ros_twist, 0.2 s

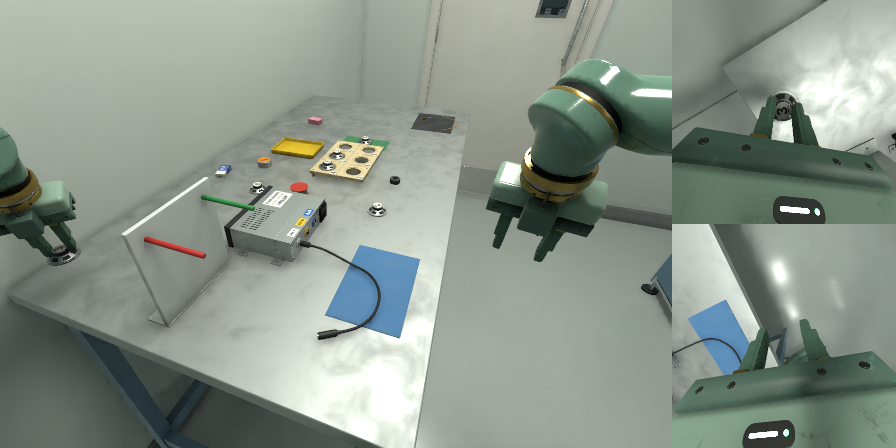R 566 -221 161, 24 -11 -96, -44 -90 -1, 44. L 587 530 88, 21 14 -97, 54 -84 0, 24. Base. Camera 186 8 461, 80 7 -59, 8 -100 0

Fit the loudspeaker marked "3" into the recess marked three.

right_twist: {linear: {x: 0.000, y: 0.000, z: 0.000}, angular: {x: 0.00, y: 0.00, z: 0.00}}
right_gripper: {position: 0.044}
left_twist: {linear: {x: 0.021, y: -0.032, z: 0.215}, angular: {x: 0.00, y: 0.00, z: 0.00}}
left_gripper: {position: 0.012}
cmd_vel: {linear: {x: 0.000, y: 0.000}, angular: {z: 0.00}}
